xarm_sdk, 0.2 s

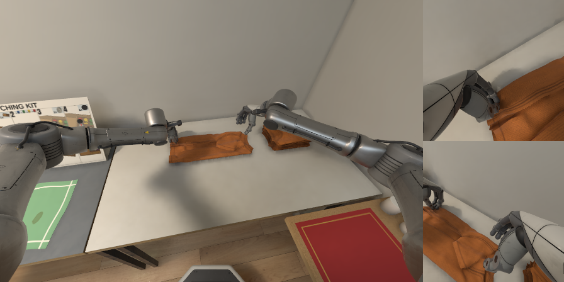R 713 -147 134, -4 26 -97, 95 31 5, 54, tips 13 16 134, 25 86 135, 7 86 135, -11 87 131. L 731 193 18, -11 -16 -98, -98 -17 14, 0, tips 18 -46 131, 24 -59 134, 6 -60 133, -11 -59 130. Base. Head 0 46. Camera 136 0 641, 69 0 -72, 0 -100 0
right.set_servo_cartesian([713.4, -147.1, 134.4, 177.2, -14.8, 108.8])
right.set_gripper_position(444)
right.move_thumb(12.8, 15.5, 134.2)
right.move_index(25.1, 85.7, 135.2)
right.move_middle(6.6, 86.1, 135.0)
right.move_ring(-11.1, 87.0, 131.5)
left.set_servo_cartesian([731.2, 192.6, 18.1, 171.9, -8.0, -79.1])
left.set_gripper_position(0)
left.move_thumb(18.0, -45.5, 131.5)
left.move_index(24.3, -59.5, 133.7)
left.move_middle(6.3, -60.3, 132.5)
left.move_ring(-11.3, -58.6, 130.2)
base.move(0.0, 0.0, 0.0)
head.move(0.1, 46.1)

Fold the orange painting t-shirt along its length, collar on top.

right.set_servo_cartesian([711.6, -147.3, 133.3, 177.2, -14.8, 108.8])
right.set_gripper_position(353)
right.move_thumb(13.8, 23.5, 134.2)
right.move_index(25.1, 79.7, 135.3)
right.move_middle(6.6, 80.1, 135.0)
right.move_ring(-11.1, 81.0, 131.5)
left.set_servo_cartesian([729.3, 192.4, 17.0, 171.4, -8.2, -78.9])
left.set_gripper_position(45)
left.move_thumb(16.2, -40.8, 132.9)
left.move_index(24.2, -61.3, 134.3)
left.move_middle(6.5, -62.9, 134.4)
left.move_ring(-11.3, -59.7, 131.1)
base.move(-0.1, 0.1, 0.0)
